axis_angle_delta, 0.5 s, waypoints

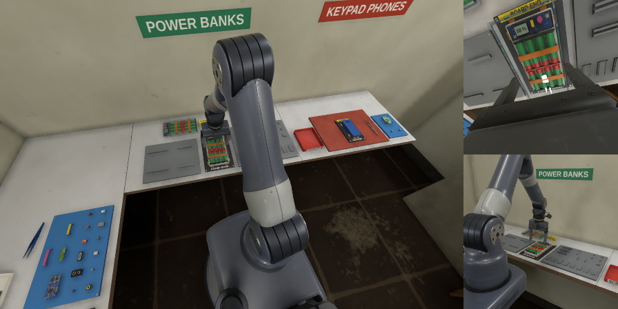R 518 43 859, 0 6 -100, -11 -99 -6, 95. Base. Camera 9 131 1525, 53 -17 -83, -31 -95 0

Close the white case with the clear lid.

position: 0.0 -0.3 -0.2; rotation: -0.97 0.22 -0.10 0.2; gripper: 8.6
base: 0.0 0.0 0.0
